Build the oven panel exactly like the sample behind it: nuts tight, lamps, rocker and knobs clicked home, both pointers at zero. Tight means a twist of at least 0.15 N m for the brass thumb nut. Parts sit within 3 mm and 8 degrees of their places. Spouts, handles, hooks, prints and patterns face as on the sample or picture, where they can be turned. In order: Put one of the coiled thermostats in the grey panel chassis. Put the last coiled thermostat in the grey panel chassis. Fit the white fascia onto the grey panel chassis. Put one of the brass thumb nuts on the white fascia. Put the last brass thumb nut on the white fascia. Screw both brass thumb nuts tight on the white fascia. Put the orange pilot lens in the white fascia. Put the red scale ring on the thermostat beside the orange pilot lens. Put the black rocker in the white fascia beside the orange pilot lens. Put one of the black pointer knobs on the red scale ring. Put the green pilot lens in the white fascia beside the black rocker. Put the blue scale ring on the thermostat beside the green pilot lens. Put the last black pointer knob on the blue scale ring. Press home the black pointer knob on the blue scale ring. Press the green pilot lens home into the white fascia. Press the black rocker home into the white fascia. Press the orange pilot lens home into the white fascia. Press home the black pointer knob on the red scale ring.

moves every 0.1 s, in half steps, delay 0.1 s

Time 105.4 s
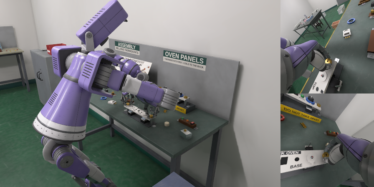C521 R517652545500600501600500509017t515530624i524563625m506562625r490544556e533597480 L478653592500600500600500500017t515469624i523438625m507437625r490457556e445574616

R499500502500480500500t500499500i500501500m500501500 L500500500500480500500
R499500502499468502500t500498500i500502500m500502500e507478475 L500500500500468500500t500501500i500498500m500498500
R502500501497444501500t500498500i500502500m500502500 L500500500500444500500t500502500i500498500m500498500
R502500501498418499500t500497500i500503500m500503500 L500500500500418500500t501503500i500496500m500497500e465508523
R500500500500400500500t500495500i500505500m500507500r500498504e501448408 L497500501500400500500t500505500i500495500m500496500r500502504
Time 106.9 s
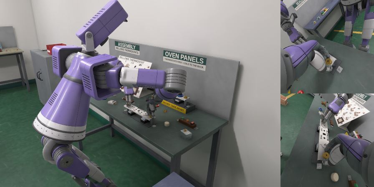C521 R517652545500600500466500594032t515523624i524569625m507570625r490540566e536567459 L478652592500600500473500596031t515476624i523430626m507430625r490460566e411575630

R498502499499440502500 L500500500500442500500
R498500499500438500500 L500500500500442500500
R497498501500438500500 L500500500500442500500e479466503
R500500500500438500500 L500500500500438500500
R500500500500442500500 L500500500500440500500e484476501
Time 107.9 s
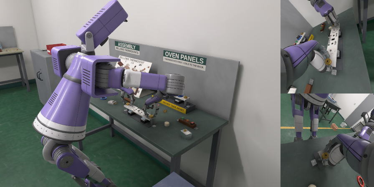C521 R517652545500600500401500517032t515523624i524569625m507570625r490540566e538577476 L478653592499600500404499526031t515476624i523430626m507430625r490460566e396571631

R500502500498406499500 L501500503501404498500
R501500503501396498500e492494589 L503500503501394498500
R499500502501392498500 L502500501501390498500e568558485
R502500501501390498500e485482579 L503498499501388498500
R500500500498392499500 L501498498503392499500
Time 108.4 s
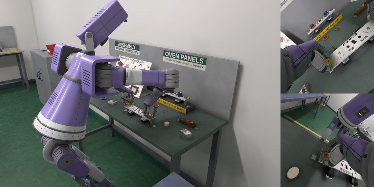C521 R517652545500600501424500435032t515523624i524569625m507570625r490540566e536577495 L478652592500600499418500443031t515476624i523430626m507430625r490460566e401587629

R501500498498400499500e486482555 L500502500502400501500e591554465
R500500500498422499500 L500502500501420503500
R500500500500454500500 L501500498501452503500
R500502500500478500500 L499502497501478503500
R500500500
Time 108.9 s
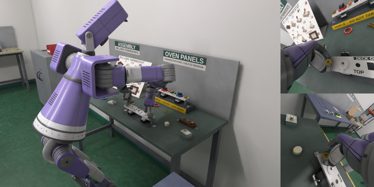C521 R517652545500600500481500402032t515523624i524569625m507570625r490540566e533573507 L478652592500600500472500404031t515476624i523430626m507430625r490460566e419598622

hold
L500500500500500500500
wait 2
R500500500500506500500t500505500i500496500m500495500 L500500500500506500500t500495500i500506500m500505500
R501500498500512500500 L500500500500512500500
R501500498500516500500i500496500m500495500 L500500500500516500500i500506500
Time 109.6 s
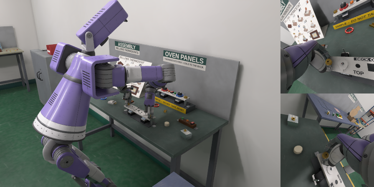C521 R517652545500600500481500402031t515524624i524569625m507570625r490540566e533573507 L478652592500600500473500404030t515476624i523431626m507431625r490460566e420599622

R500500500500520500500t500504500i500496500m500495500 L500500500500520500500t500496500i500504500m500504500
R499500502500528500500t500504500i500496500 L499500502500528500500t500498500i500502500m500501500
R500500500500540500500t501504499i499499500m500499499e505502485 L499500502500540500500t501493498i500503499m499503499r500500499e470474517
R500500500501564498500t501509497i499497499m499497498r500501498 L500500500500564500500t501487496i499506498m499505498r500500497
R500500500501588498500t502515495i499495498m499494497r500500497 L500500500500588500500t501484495i499507497m499506497
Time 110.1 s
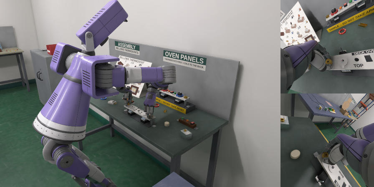C521 R517652545500600500460500408019t514529624i524563625m507563625r490540566e534575505 L478652592500600500452500412019t516471624i523437626m507437625r490460566e415595624

R500500500502602501500i499494498e516508437 L499500502500602500500r500500497e412442528
R501500498501606503500t502515496i499493498m500493498r500500497 L499500502500608500500t500484496i499508498m500506498r500500497
R501500498502608501500i499493498m500494498r500500497e514500418 L499500502498608499500
R498500499500606500500 L499500502498608499500r500500497
R498500499500592500500r500501497 L499500502498594499500r500499497e488440508
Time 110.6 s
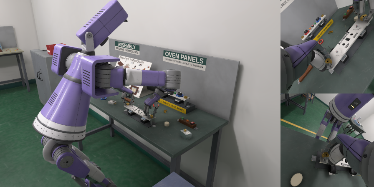C521 R517652545500600500404500472016t514531624i524563625m506562624r490540561e538576489 L478653592499600501402499480016t516469624i524438625m506438624r490459561e396582630

R498500499501576503500 L500500500498578499500t500488496i499508497m500506498
R498500499502568501500 L500500500498568499500t500491497i499506498m500504498r500499498
R498500499502562501500r500501498e497490444 L501500503500562500500t500492498i499505499m500504499r500499498
R498498499500556500500 L501500503500556500500i499505499e533472500
R498498499500554500500 L501500503500554500500t500489497i499506498m500505498r500499499e513514500
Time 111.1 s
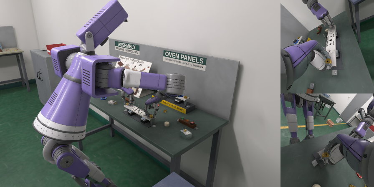C521 R517652545500600500408500540016t514531624i524562625m506562624r490541558e538575472 L478653592500600500412500547017t515470624i524438625m506438625r490458557e399567631

R497500501500552500500r500501498 L502500501500552500500t499490497m500504498e503542499
R498500499500556500500 L500500500500556500500t499491497e508550497
R500500500501562498500 L500500500500564500500i499505499m500503499
R500500500501566498500 L500498500500570500500t499490497i499506498
R500500500500566500500 L500498500500570500500t500487496i499507498m500505498
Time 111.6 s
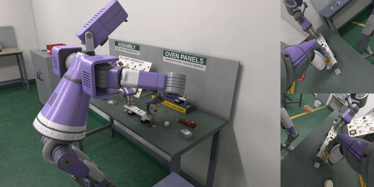C521 R517652545500600499439501579016t514531624i524562625m506562624r490543555e537571462 L478653592500600500445500584017t516470624i524438625m506438625r490457556e403574631

R498500499500564500500e493498472 L500500500499566502500
R498500499502564501500 L502500501499564502500i499508498m500506498
R497500501502564501500 L500500500500564500500
R497500501500572500500 L500498500500572500500e565502484
R499500502500582500500 L500500500502582501500
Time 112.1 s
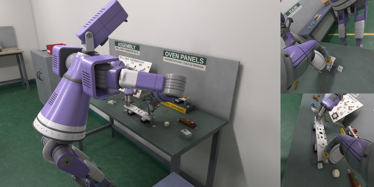C521 R517652545500600500491500600016t513531624i524562625m506562624r490543555e535573455 L478653592501600499500501600016t516469624i524438625m506438625r490457556e415579629

R499500502500594500500 L500500500502592501500t499489497i498507498m500505498
R499500502500602500500e505550542 L500500500502600501500e579498468
R499500502500608500500 L500500500502608501500t499490498i499506498
R499500502501608498500e507552589 L500500500502610501500e574482464
R499500502499606497500 L500498500502606501500m500504499
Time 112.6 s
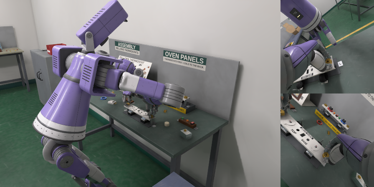C521 R517652545499600500566501575016t513531624i524562625m506562625r490543555e535585460 L478653592501600499572500569017t515470624i524438626m506438625r490457556e434578622

R499500502498600499500t504514496m500495498 L499498502502600501500t500491497e552480469
R500500500498576499500 L499500502502576501500t500492498i499505499m500503499
R500498500498546499500 L500500500502546501500t500493498i499504499
R500500500498522499500 L500500500502520501500t500494499
Lm500503499r500500501
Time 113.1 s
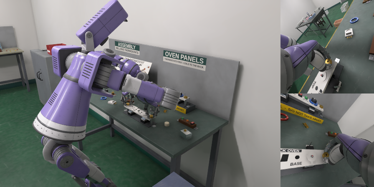C521 R517652545500600501599500512016t514531624i524562625m506562625r490543555e533596479 L478653592500600499600500503017t515470624i524439626m506438625r490457556e444574616

L500500500500502500500
Lt501494499i499503499m500502499
Lt501495499r500501501
R501498503498498499500t502507498i499497499m500497499 L500500500500496500500t500497499i500501499m500501499r500500501
R501498503500492500500t499500500i500499500m500499500 L500500500500490500500t499500500i500501500m500501500r500500499
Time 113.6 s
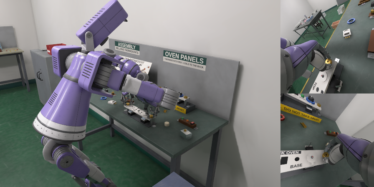C521 R517652545500600500600500509016t514531624i524562625m506562625r490543555e533597480 L478653592500600500600500499018t515471625i524438626m506438625r490457557e445574616

R500500500500482500500t500499500i500501500m500501500 L499500502500480500500t500501500i500499500m500499500r500499499
R500500500500470500500t500499500i500502500m500502500e509478476 L500500500500470500500t500502500i500498500m500498500
R500500500500448500500t501499500i500503500m500503500 L500500500500448500500t500502500i500498500m500498500e483504512
R500500500500420500500t500498500i500503500m500503500 L500500500500422500500t500503500i500497500m500497500
R501500498500400500500t501495500i500504500m500505500r500499504 L500500500500402500500t500505500i500493500m500495500r500502504e451508530
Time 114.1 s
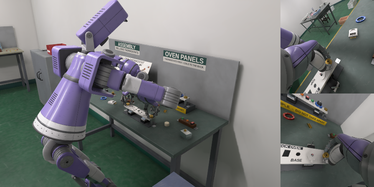C521 R517652545500600500595500531021t514528624i524564625m506564625r490543555e535593475 L478653592500600500597500523022t515473625i524436626m507435625r490457557e442576618

R501500498500392500500t501495500i500504500r500499505 L500500500500392500500t500503500i500494500r500501505
R500500500499390502500r500499505e491444419 L499500502500390500500m500497500r500501505e426504536
R498500499499392502500t500499500m500502500r500499506 L499500502500394500500r500501505
R501498498501402503500r500499505 L499500502498404499500r500501504
R501500498503418503500r500499504e506448496 L500500500498418499500r500501503e429498525
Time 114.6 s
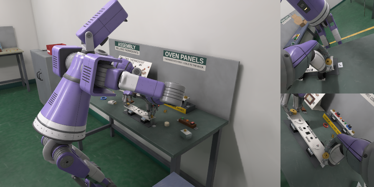C521 R517652545500600498533501594031t515523624i524569625m506569625r490541561e534580455 L478652592500600500541500591031t514477625i524430626m507430625r490459562e427577625

R502498501502430501500r500499502 L500500500501430498500
R502500501502436501500e515442535 L498500499500436500500r500500501
R502500501500440500500r500500501e512456536 L500500500498440499500r500500501
R504500502500442500500e507492523 L500500500498442499500
R500500500500442500500e502528510 L500500500500444500500
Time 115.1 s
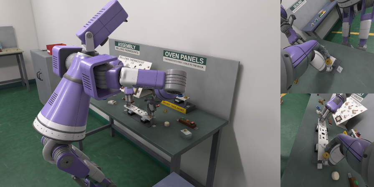C521 R517652545500600500471500596032t515523624i524569625m506570625r490540566e536567459 L478653592500600500479500598032t514477625i524430626m507430625r490459566e411576630

R498500499499440502500e500544509 L498500499500442500500
R498498499500440500500 L500500500501440498500
R497500501500438500500 L500500500501438498500e474466503
R499500502500436500500 L500502500500438500500e492452503
R502500501500438500500 L500500500500440500500
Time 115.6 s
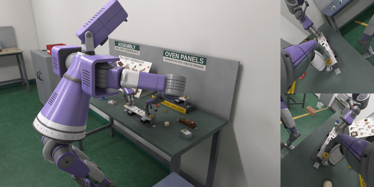C521 R517652545500600500427501569032t515523624i524569625m506570625r490540566e537574464 L478653592500600501433500574031t514477625i524430626m507430625r490460566e401571631

R502500501500444500500 L498500499499444502500
R500500500500448500500 L499500497497448501500
R500500500500448500500e503502546 L500500500500448500500
R500502500500440500500 L500500500500438500500
R500500500500422500500 L501500503502420501500
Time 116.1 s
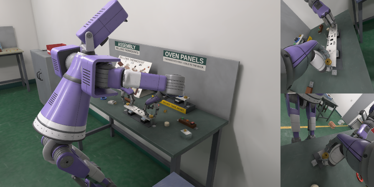C521 R517652545500600500403500525032t515523624i524569625m506570625r490540566e538577475 L478653592499600500406499534032t514477625i524430626m507430625r490460566e397570631

R500500500498406499500e496500584 L503500503501404498500e503562493
R500500500499396497500 L503500503501394498500
R502500501501392498500e488492587 L504500502501390498500
R500500500500392500500e486484584 L503500499503390499500
R502500501498394499500 L501498498503394499500e596554474
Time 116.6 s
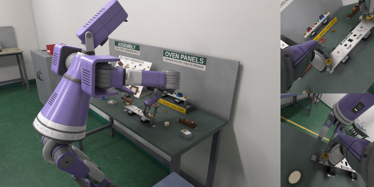C521 R517652545500600501416500446032t515523624i524569625m506570625r490540566e537577495 L478653592500600499412499453032t514477625i524430626m507430625r490460566e401585629

R500502500499398497500 L499500497502398501500
R500500500501414498500e488484541 L500500500502414501500
R500500500500446500500 L501502498501446503500
R500500500500474500500 L501500498501472503500
hold
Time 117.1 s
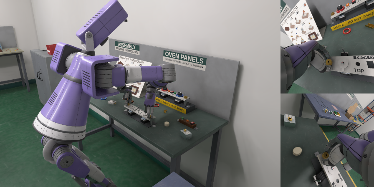C521 R517652545500600500478500402032t515523624i524569625m506570625r490540566e533573507 L478652592501600500470500405032t514477625i524430626m507430625r490460566e419597622

R500500500500498500500
hold
hold
R499500502500506500500t500504500i500498500m500497500 L500500500500506500500t501495500i500505500m500504500
R499500502498512499500t500505500i500496500m500496500 L500500500500512500500t501494500i500506500m500505500
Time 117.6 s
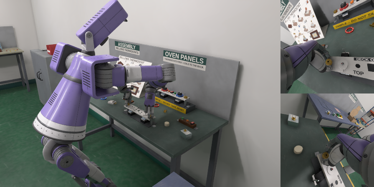C521 R517652545500600500482500402032t515523624i524569625m506570625r490540566e533573507 L478652592500600500474500404031t514476625i524430626m507430625r490460566e420598622

R500500500498518499500 L500500500500516500500t500494500i500506500m500505500
R500500500500520500500t500504500i500496500m500496500 L500500500500520500500t500498500i500502500m500502500
R500500500500528500500t500504500i500496500m500496500 L500500500500528500500t500495498i499502499m500501499r500500499e480480515
R500500500501540498500t500501500i500499500m500499500 L499502502500540500500t501489496i499504498m500503498r500500497
R500500500501566498500t501504499m500499500r500500499e510506469 L499500502498566499500t501484495i499507498m499506498
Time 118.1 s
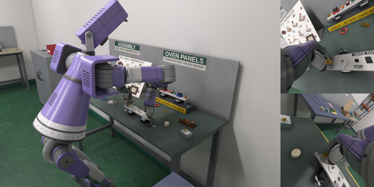C521 R517652545500600499464500407020t514529624i524564625m506564625r490540566e533574506 L478653592500600500456500410020t515471624i524436625m507436625r490460566e417595624

R501500498500588500500t502509497i499497499m500498499r500500497 L499500502498588499500t501484495m499505498r500500497
R500500500500602500500e515508439 L501498503500602500500m500505499r500500497e413444526
R501500498502608501500t502510497i499496499m500497498r500500497 L501500503500608500500i499507498m500505498
R501500498502610501500t502511497i499495499m500497499r500500497e513502414 L499500502500610500500r500500497e432438515
R499500497501606503500t502513496m500496498 L499500502498608499500i499506498r500500497
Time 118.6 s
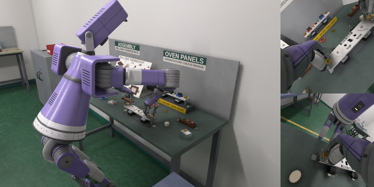C521 R517652545501600500407501463018t514531624i523564625m506563624r490540563e537576494 L478653592499600500404499471016t516469624i524438625m506438624r490459561e400584629

R498498499499592502500t502514496i499494498r500500497 L499500502498594499500t500485496
R498500499502576501500r500501497e501494430 L500498500498578499500r500499497e515440507
R498498499502566501500t503515496i499493498m500495499 L500500500498568499500
R498498499502560501500r500501497 L502500501498560499500
R498498499500554500500 L503498503500552500500i499507498m500506498r500499499e536462499
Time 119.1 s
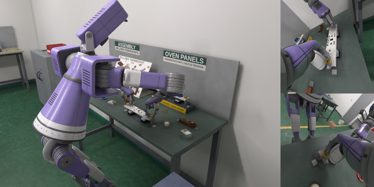C521 R518652545500600500406500534017t513531624i523563625m506562624r490541558e538575475 L478653592500600500410500543016t515469624i524438625m506437624r490459557e398568631

R497500501500550500500r500501498 L503498503500550500500e513508500
R497500501500548500500 L502500501500550500500e497540501
R497498501500548500500 L500500500500550500500e498552499
R498500499501558498500 L500500500500558500500
R498500499501566498500t504516495r500501500e495472469 L500498500500566500500
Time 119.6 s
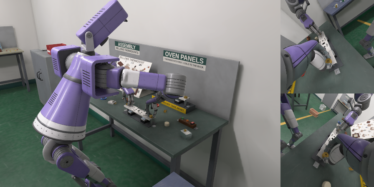C521 R518652545500600499431501572017t513531624i523563625m506562624r490542556e537573465 L478653592500600501437500577016t516469624i524437625m506437624r490458556e402570631

R498500499500568500500 L501498498500570500500
R497500501502564501500e494488480 L500500500499566502500t499486496r500499500
R496500500502562501500 L500500500499564502500
R496500500502560501500 L500500500500562500500
R497500501500566500500 L500500500500566500500
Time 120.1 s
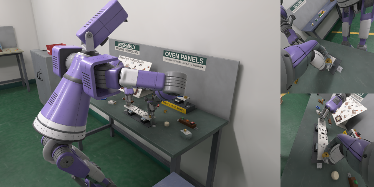C521 R518652545500600500481500598017t513531624i523563625m506562624r490543556e536570457 L478653592500600500489500599016t516469624i524437625m506437624r490457556e412576630

R497500501498576499500 L500500500500578500500e568504481
R499500502500586500500 L500500500502586501500t498487496m500505498
R499500502500598500500 L500498500502598501500
R498500504501606498500e507552556 L498500499502604501500e580498464
R498500504501608498500t506515496i499493498m500495498 L500500500501608503500
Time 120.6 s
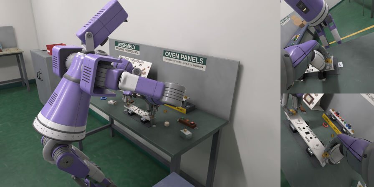C521 R517652545499600499551501586017t513531624i523563625m506562625r490543556e534581455 L478653592501600500558500581016t515469624i524437625m506437624r490457556e428577625

R498498504501610498500e506554597 L500498500502610501500e573480461
R501498503501604498500 L498500499502604501500t500488496i499506498
R501498503499588497500 L498498499502588501500e540480475
R499498502498562499500 L498498499502562501500
R500498504498534499500 L500500500502534501500t501486496
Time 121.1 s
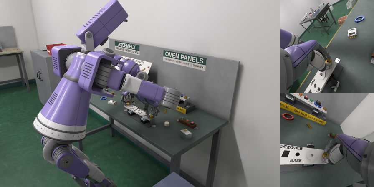C521 R517652545499600501597500524017t513531624i523563625m506562624r490543556e534594476 L478653592501600499599499515017t514469624i524438625m506437624r490457556e443574617

R501498503498512499500 Lt501485495
Rt505514496i499494498m500496498 Lt501484495i499507498m500507497
Rt505513496
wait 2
Rt505514495
Rt505515495i499493498 L497498501
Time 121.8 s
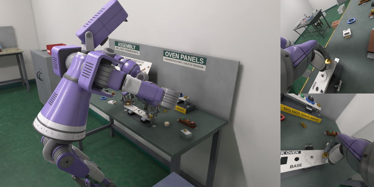C521 R517652545500600501600500509017t514531624i523563625m506562624r490543556e533596480 L479653592500600500600500500016t515469624i524438625m506437624r490457556e445573616

Rt505516495
R501498503
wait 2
R501498503498494499500t503508498i500496499m500498499 L497498501500496500500t501492498i499504499m500503499
R501498503498488499500t500499500i500499500m500499500 L497498501499488502500t501500500i500501500m500501500
R501498503500476500500i500501500m500501500e508482484 L497498501499474502500t500501500i500499500m500499500
R501500503500462500500t500499500i500502500m500502500 L499500502500460500500t500501500i500498500m500498500
R499500502500436500500t500499500i500503500m500503500 L499500502501434498500t500501500i500497500m500497500e474506519
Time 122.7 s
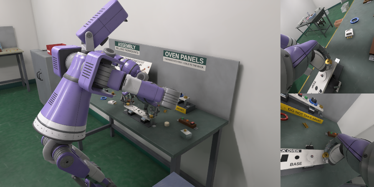C521 R517652545500600501599500517020t513529624i524564625m506563625r490543556e534595478 L478653592500600500600500509019t514472624i524438625m507437625r490457556e444574617

R500500500498412499500t501498500i500504500m500503500 L499500502500410500500t500502500i500496500m500497500
R501500498498396499500t501496500m500504500 L500500500500394500500t501504499i500495500m500496500r500502504e443508533
R501500498500392500500m500502500 L500500500500392500500t501504500i500495501r500501505
R501500498499392502500i500501500r500499501e491442428 L500500500500392500500m500497501r500501505e423502537
R502500496499394502500i500501500m500501500r500498505 L500500500498394499500i500498500r500501505
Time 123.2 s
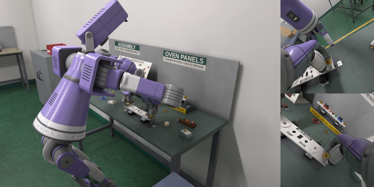C521 R517652545500600500567500574027t514526624i524568625m506567624r490543556e535584460 L478653592500600501572500570027t514475624i524433625m507432624r490458558e433576623

R503498499502408501500i500501500m500502500r500499505 L500500500498406499500r500501505e420494529
R502500501502424501500t501499500i500501500r500499505e509446509 L500500500498422499500r500501504
R502500501501430503500i500501500r500499505 L500500500501430498500
R504498502500436500500r500499504 L499498502501436498500
R504498502500442500500r500499503e508478526 L497500501500440500500
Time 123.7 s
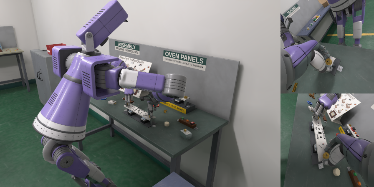C521 R517652545500600500486500599031t515524624i524569625m506570625r490541563e536570457 L478653592500600500492500600032t515477624i524430625m507430625r490459566e415575629

R502500501500444500500m500500501e503516512 L500500500498444499500
R498500499499444502500e500540504 L501500498498446499500
R498500499500442500500r500500501e500544509 L500500500500444500500
R498500499500442500500 L499500502502442501500
R500500500500440500500 L497502501500438500500
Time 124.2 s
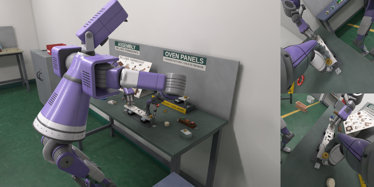C521 R517652545500600500440500580031t515524624i524570625m506570625r490540566e537573461 L478653592500600500444500583032t515477624i524430625m507430625r490459566e404572631

R499500502500440500500 L501500498500438500500
R499500502500442500500 L499500497500442500500
R500500500500444500500 L499500497500444500500
R500500500500446500500 L500500500498446499500
R500500500500440500500 L500500500500438500500
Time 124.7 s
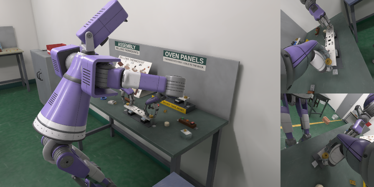C521 R517652545500600500409500541031t515524624i524570625m506570626r490540566e538578471 L478653592499600501410499544032t515477624i524430625m507430625r490459566e399568631

R500500500500426500500e502502567 L501500503500424500500
R502502501500414500500 L503500503501410498500
R502500501499402497500e495496588 L503500503501396498500e528558491
R500500500499396497500 L502500501501392498500
R502500501501394498500e488488583 L503498499501392498500
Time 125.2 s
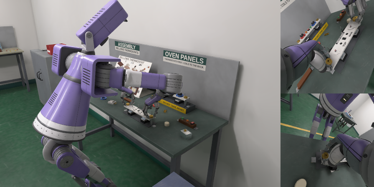C521 R517652545500600500404500473031t515524624i524570625m506570626r490540566e537579488 L478653592499600500403499475032t515477624i524430625m507430625r490459566e396582630

R500502500498392499500e486482577 L501500498502390501500
R502500501498400499500 L500500500502394501500
R500500500498412499500e487484547 L500502500501408503500e582546465
R500500500500442500500 L501500498501438503500
R500500500501470498500 L499500497501468503500
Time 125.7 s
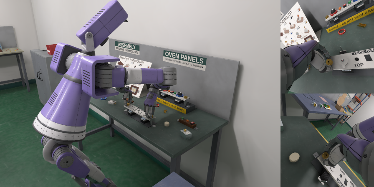C521 R517652545500600500460500408031t515524624i524570625m506570626r490540566e534576505 L478652592501600499460500408032t515477624i524430625m507430625r490459566e416596624

R500502500500490500500 L498502499502488501500
hold
R500500500500500500500
hold
hold
hold
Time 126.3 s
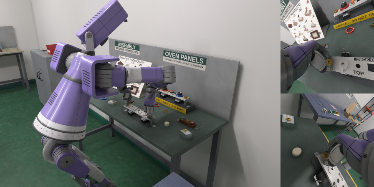C521 R517652545500600500473500404031t515524624i524570625m506570626r490540566e533575506 L478653592500600500474500403032t515477624i524430625m507430625r490459566e420598622

R500500500500506500500t500505501i500495501m500495500 L503500499500506500500t500494500i500505500m500505500
R500500500500512500500t500510501i500490501 L503500497500512500500t500489500i500510500
R500500500500516500500t500510500i500493500m500494500 L501500498499518502500t500495500m500505500
R500500500500520500500t500506500i500494500m500494500 L500500500500520500500t500501500i500505500m500506500
R500500500500528500500t500503499i500496499m500497500 L499500502500526500500i499500500m500505500
R498500499500540500500t502511497i499492498m500497498r500500499 L500500500500538500500t501489497i499503499m500503498r500500499
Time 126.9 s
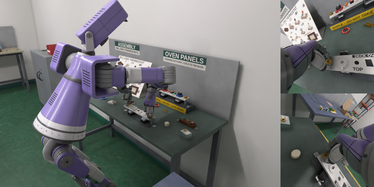C521 R517652545500600500465500406019t515530625i524563626m506564626r490540566e534575505 L478653592499600500465500406020t515471625i524438626m507435625r490459566e418597623

R498500499500562500500t503519494i498489496m500494496r500500497e509504471 L500500500498564499500t501480494i498508497m499505496r500500497e446462526
R500500500500586500500t503521493m500493496 L500500500498588499500t501481495m499505497
R500500500500602500500t503520494m500494498r500500497e514506436 L500498500500602500500i499508497m500506497r500500497e414442529
R500500500500606500500t503520493i498489496r500500497 L500498500500606500500t502481494i499509497m500507497r500500497
R498500499502604501500t503521493m499493497e511500415 L500500500498606499500t502479493i499511497m500508497
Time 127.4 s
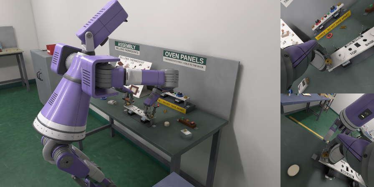C521 R517652545501600500416500445016t514531625i525562626m506563625r490540563e536577495 L478653592499600500417500445016t515470624i523438625m506438624r490459563e404588628

R498500499502602501500r500500497 L500500500498606499500t502478492r500500497
R498498499502596501500 L500500500498598499500i498511496r500499497e490436508
R498498499500584500500t503520493m500494498r500501497 L501500498498584499500m500509496
R498498499500574500500e496490437 L501500498498576499500e548420505
R497498501502564501500 L502498501500564500500r500499498e550432501
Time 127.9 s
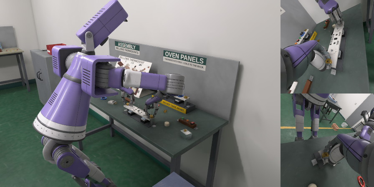C521 R518652545501600499404501528016t514531625i525561626m506562624r490541559e538577474 L478653592499600500404499528015t514469624i524439625m506438624r490459558e396573631

R497498501502552501500r500501498 L501498503500552500500e527478499
R499498502502548501500 L502498501500550500500e504524500
R499498502500550500500 L500500500500552500500e498548499
R500500500500556500500 L500500500500558500500e505554498
R500500500500562500500 L501498498498564499500
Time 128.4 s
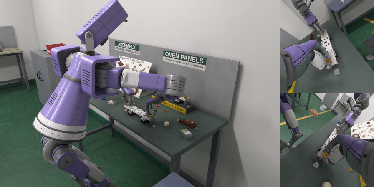C521 R517652545500600500430500571016t514531625i525561625m506562625r490542556e537574463 L478653592500600501429499571016t515469624i524439625m507438624r490458556e402569631

R500500500500566500500 L501498498498568499500
R497500501500566500500t505521493r500501499 L501498498500570500500
R497500501500564500500 L501498498500568500500
R497500501500564500500 L501498498499566502500
R497500501500570500500 L500498500499572502500e564506485
